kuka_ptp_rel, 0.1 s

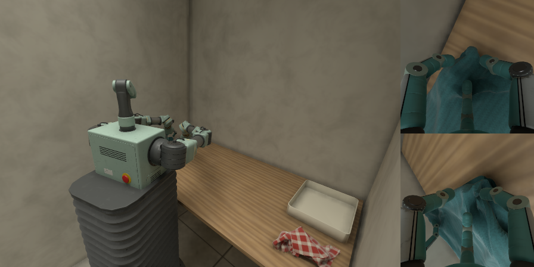R joints 82 0 -90 57 -138 64 45, 706 100 907, 54 27 -80, -83 1 -56, 44, tips 0 -30 147, 26 15 147, -26 15 147. L joints 85 23 -97 46 -138 68 -40, 784 320 905, 54 27 -80, 54 -84 8, 47, tips 0 30 147, 26 -15 147, -30 -17 148. Torso joints 355. Base. Camera -518 -599 1531, 84 40 -36, 43 -90 2

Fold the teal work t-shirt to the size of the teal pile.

R: PTP_REL {A1 1.09, A2 0.81, A3 -0.11, A4 1.69, A5 0.67, A6 1.65, A7 -0.30}
R: GRIP(45.4)
L: PTP_REL {A1 1.14, A2 0.60, A3 -0.25, A4 1.52, A5 0.52, A6 1.79, A7 -0.39}
L: GRIP(45.9)
